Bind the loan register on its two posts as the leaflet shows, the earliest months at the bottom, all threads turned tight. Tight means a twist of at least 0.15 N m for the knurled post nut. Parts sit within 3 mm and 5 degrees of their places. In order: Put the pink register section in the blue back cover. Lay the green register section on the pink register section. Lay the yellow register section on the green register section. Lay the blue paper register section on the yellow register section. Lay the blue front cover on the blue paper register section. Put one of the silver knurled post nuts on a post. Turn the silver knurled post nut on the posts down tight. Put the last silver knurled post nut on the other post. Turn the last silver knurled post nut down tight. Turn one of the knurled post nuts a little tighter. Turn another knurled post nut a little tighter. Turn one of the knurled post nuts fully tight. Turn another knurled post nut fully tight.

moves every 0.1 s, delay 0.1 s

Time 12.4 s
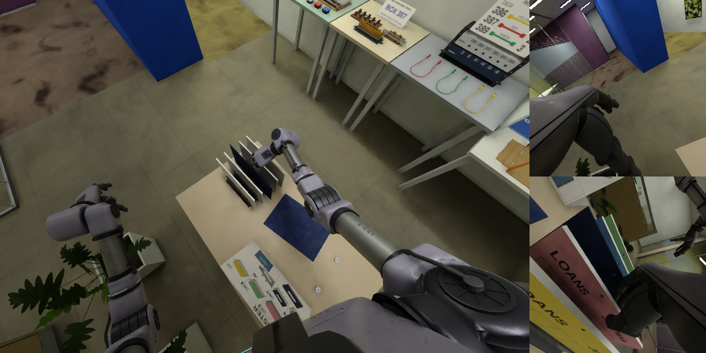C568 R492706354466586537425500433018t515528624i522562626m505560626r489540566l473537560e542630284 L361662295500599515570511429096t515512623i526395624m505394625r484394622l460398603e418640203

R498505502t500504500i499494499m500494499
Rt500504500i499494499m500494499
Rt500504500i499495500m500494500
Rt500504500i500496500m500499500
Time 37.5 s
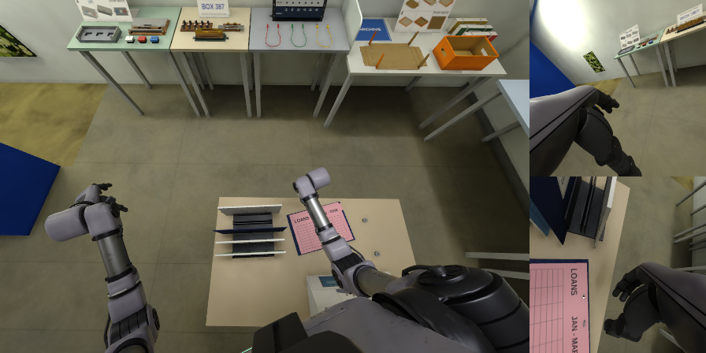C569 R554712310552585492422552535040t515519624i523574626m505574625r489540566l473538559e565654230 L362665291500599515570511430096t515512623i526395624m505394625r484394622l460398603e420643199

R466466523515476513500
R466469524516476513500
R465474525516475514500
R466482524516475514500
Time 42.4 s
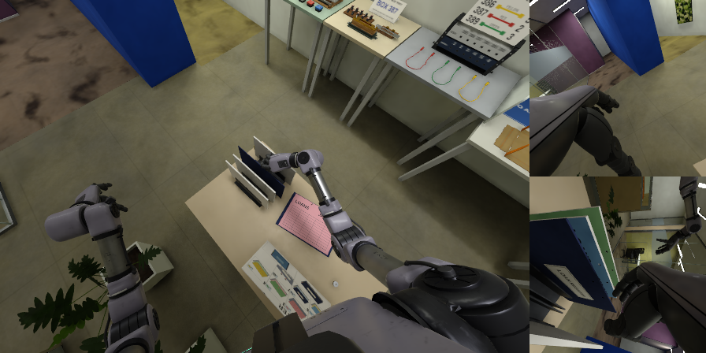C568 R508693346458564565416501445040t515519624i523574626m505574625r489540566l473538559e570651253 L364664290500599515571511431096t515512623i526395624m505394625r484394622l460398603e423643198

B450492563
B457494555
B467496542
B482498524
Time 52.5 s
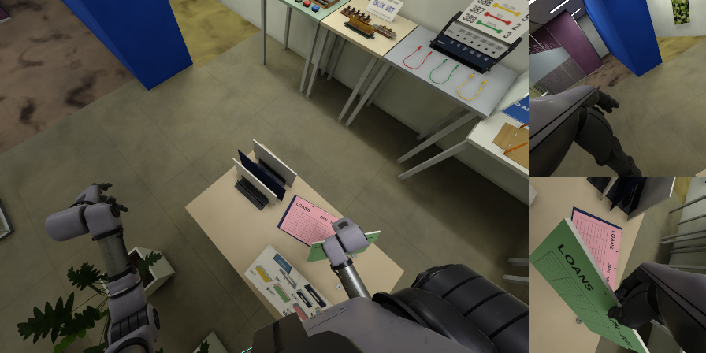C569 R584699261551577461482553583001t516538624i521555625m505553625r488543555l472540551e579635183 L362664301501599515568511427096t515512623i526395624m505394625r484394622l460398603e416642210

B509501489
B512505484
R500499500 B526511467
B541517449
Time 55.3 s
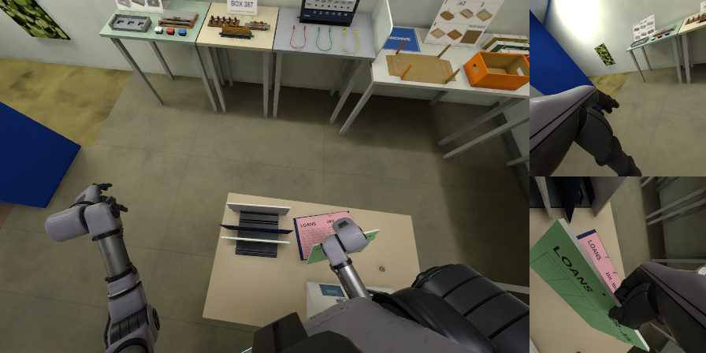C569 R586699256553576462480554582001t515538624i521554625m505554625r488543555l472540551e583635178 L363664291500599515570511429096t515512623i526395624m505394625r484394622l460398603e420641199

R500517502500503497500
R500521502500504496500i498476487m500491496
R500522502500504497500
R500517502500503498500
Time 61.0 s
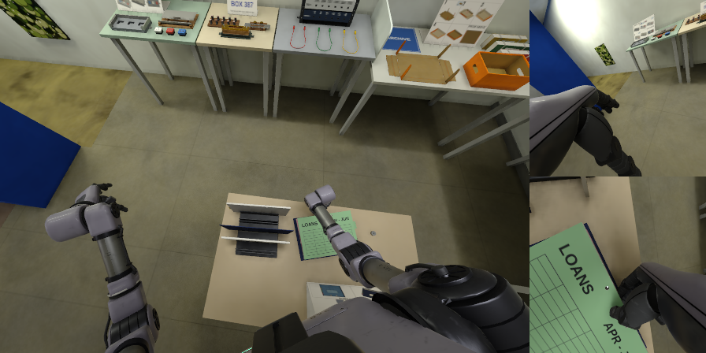C569 R582748286548562439469578555002t515540623i521557625m505556627r488543555l472540551e572652240 L363664291500599515570511429096t515512623i526395624m505394625r484394622l460398603e420641199

R500506500499500502500
R500506500499500501500
R500506500499500501500
R500500500500500501500
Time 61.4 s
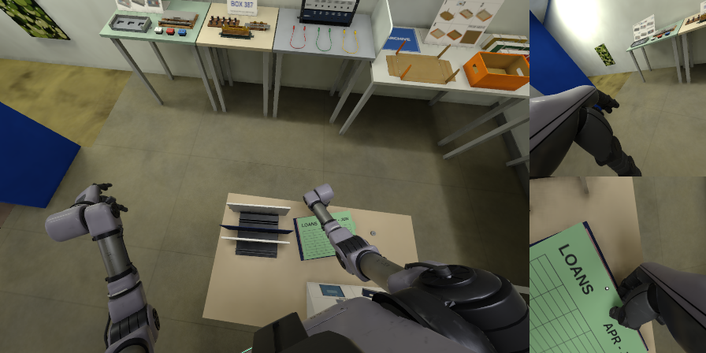C569 R582750286549560436470580552002t515539624i521556625m505555626r488543555l472540551e570651243 L363664291500599515570511429096t515512623i526395624m505394625r484394622l460398603e420641199

R500499499502500502500
hold
hold
hold
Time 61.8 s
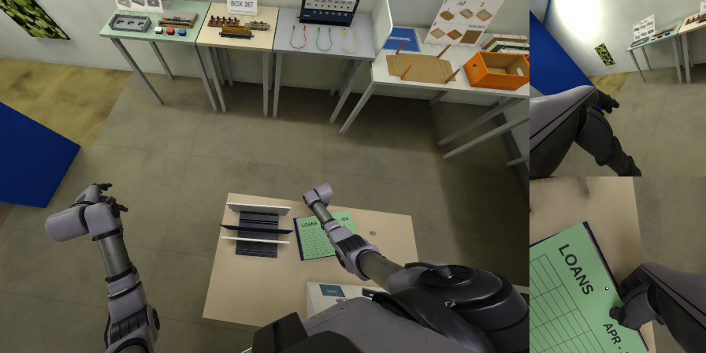C569 R582749286548560436469580552002t515539623i521556625m505556626r488543555l472540551e570651243 L363664291500599515570511429096t515512623i526395624m505394625r484394622l460398603e420641199

hold
Rt508532484i498473485
R500500499502500502500
R501499499
R501499499502501502500
hold
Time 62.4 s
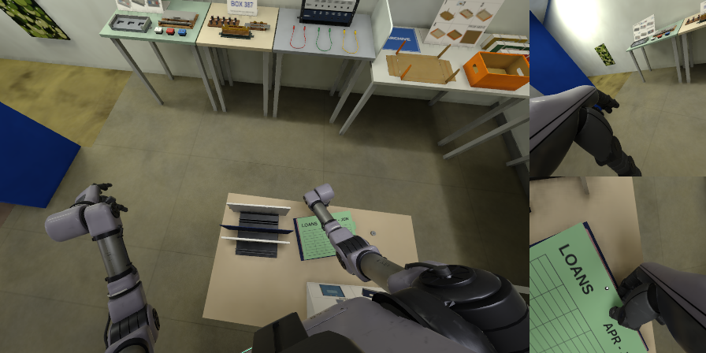C569 R582749286548560437469579552002t515539623i521556625m505556626r488543555l472540551e571651242 L363664291500599515570511429096t515512623i526395624m505394625r484394622l460398603e420641199

hold
R500502500
R500503500500501501500
R500505500499501501500
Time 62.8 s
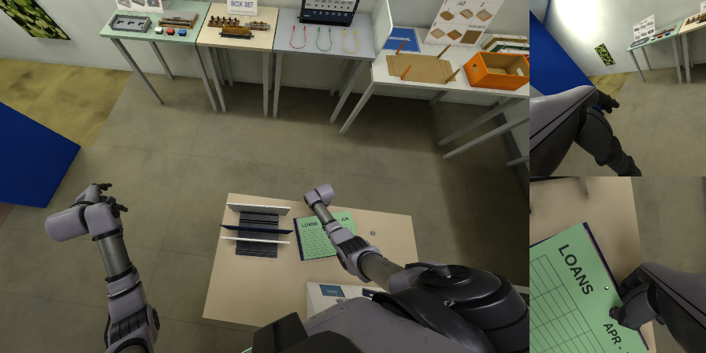C569 R582749286547561436469579553002t515539623i521556625m505556626r488543555l472540551e571651242 L363664291500599515570511429096t515512623i526395624m505394625r484394622l460398603e420641199

R500505500499500501500t508531485
R500505499
R500503499500500501500
hold
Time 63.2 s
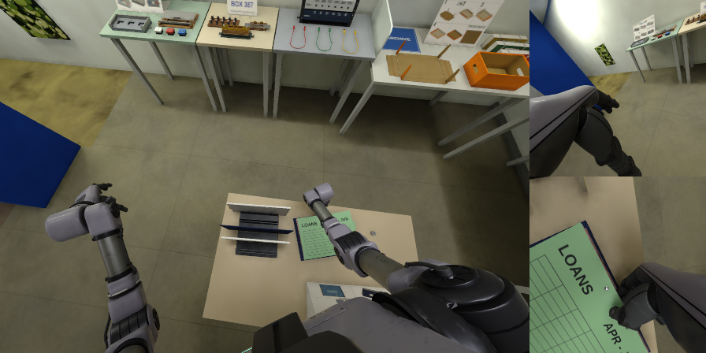C569 R582751286548559434470581550002t515539623i521556625m505556626r488543555l472540551e569650247 L363664291500599515570511429096t515512623i526395624m505394625r484394622l460398603e420641199

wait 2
Rt505522491i498480491m500488494
Rt502507498i499494498m500497498
Rt500499500i500501500m500501500
hold
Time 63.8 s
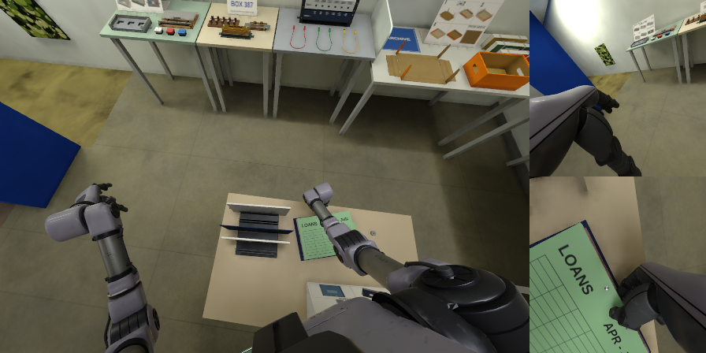C569 R582751286548558434470581550003t515539623i521558626m505557627r488543555l472540551e569650247 L363664291500599515570511429096t515512623i526395624m505394625r484394622l460398603e420641199

Rt500499500i500499499m500500499
R500501500t500499500i500499499m500500499
Rt500497500i500501499m500502499
Rt501492500i501505500m500508499r500498503l500499503
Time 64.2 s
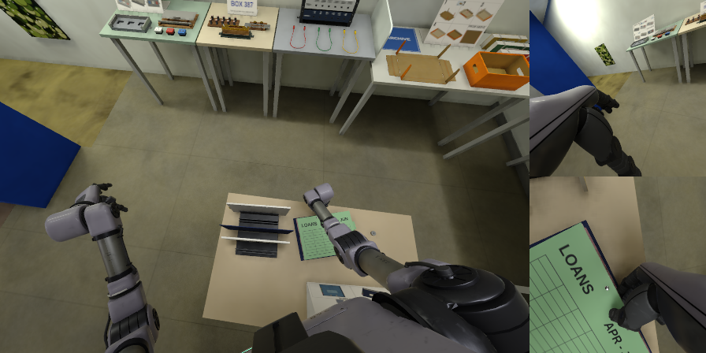C569 R582751286547559434469581550008t515537624i522560625m505559627r488543555l472540551e569650246 L363664291500599515570511429096t515512623i526395624m505394625r484394622l460398603e420641199

Rt501487500i501510499m500512498r500497506l500499504
Rt500487501i501514500m500516499r500498507l500499505
R500500500t500488501i501513500m500519499r500498506l500499505
Rt500493501i501513501m500518500r500499505l500499504
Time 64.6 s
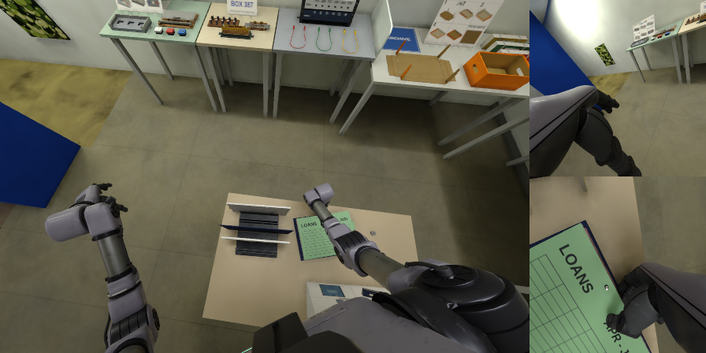C569 R582751286547559434469581551025t515526624i522566624m505566623r489541561l473539554e570650246 L363664291500599515570511429096t515512623i526395624m505394625r484394622l460398603e420641199

Ri501514501m500516501l500499503
Rt500499500i501515502m500516503r500500502l500499502
Ri501515502
Ri502517502m500516504l500500501
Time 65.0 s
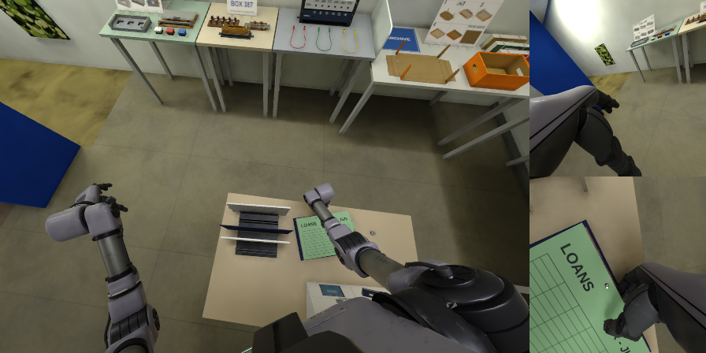C569 R583751286547559434469581551036t515519625i522569624m505571621r489540566l473537559e570651245 L363664291500599515570511429096t515512623i526395624m505394625r484394622l460398603e420641199

Ri502518502m500517505
R498501501i502519501
R498501502501500500500i502520501m500518505
R498501503503500500500i502520501m500518505
R498500505505500501500
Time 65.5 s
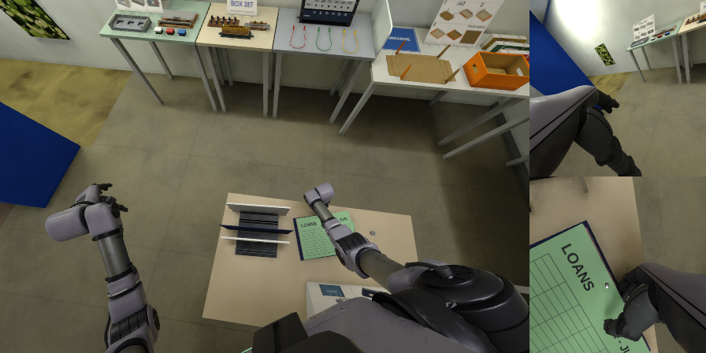C569 R583750286547560435469580551038t515519625i523572625m505573624r489540566l473538560e571651244 L363664290500599515570510429096t515512623i526395624m505394625r484394622l460398603e420641199

R498500507508500501500i502519500m500518504
R498501505510500501500i502518500
R498500504511500501500m500496500
R499498502510500502500m500492499
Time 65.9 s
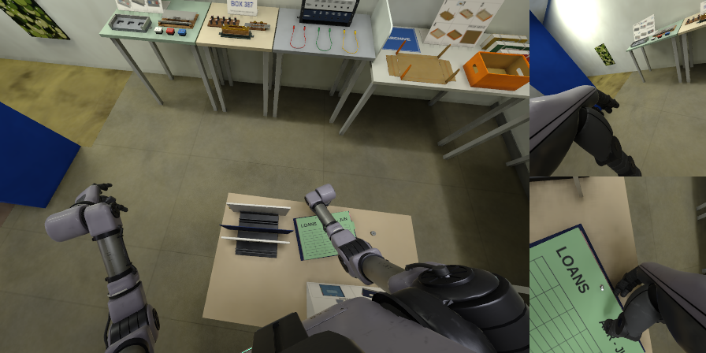C569 R582749288546566441468574559048t515519625i523576625m505588628r489540566l473538560e573651239 L363664291500599515570511429096t515512623i526395624m505394625r484394622l460398603e420641199

R500491500507498502500i499494500m500489498
R501483496505495502500i499489500m500491498
R500470494505491503500i499486500
R497460493507487504500i499491500m500497499
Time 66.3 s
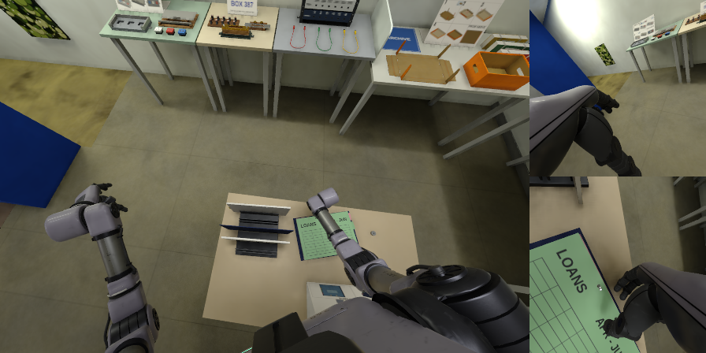C569 R582744288546574452463566566045t515519625i524581626m505576626r489540566l473538560e579651226 L363663291500599515570511429096t515512623i526395624m505394625r484394622l460398603e420641199

R488455500509481506500
R478454507511477508500
R471455514512475509500
R470457517512474510500
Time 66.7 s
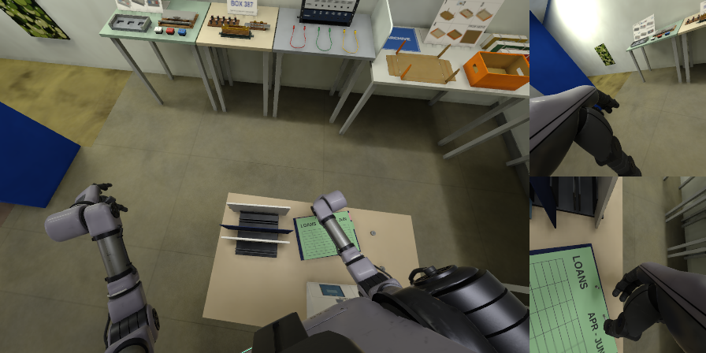C569 R577729289549583473443554562040t515519625i523575626m505575625r489540566l473538560e584650215 L363663291500599515570510429096t515512623i526395624m505394625r484394622l460398603e420641199

R469458518513474510500
R470459519513474509500
R469459519513473509500
R469461520513473510500
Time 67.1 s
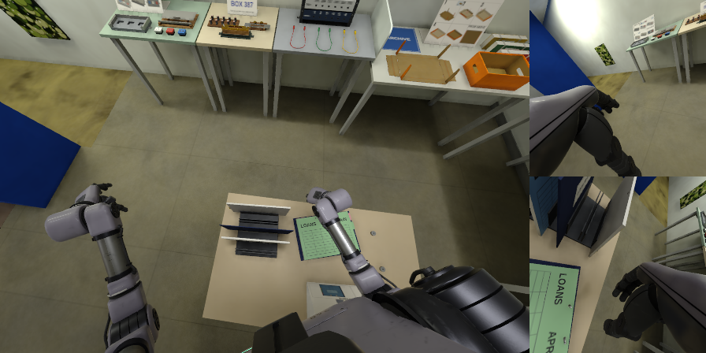C569 R563709299539591511414532540040t515519625i523574626m505574625r489540566l473538560e585648210 L363664290500599515570511429096t515512623i526395624m505394625r484394622l460398603e420641199

R469467520514472510500
R468473521514471511500
R467480522515471511500
R468487523515471511500
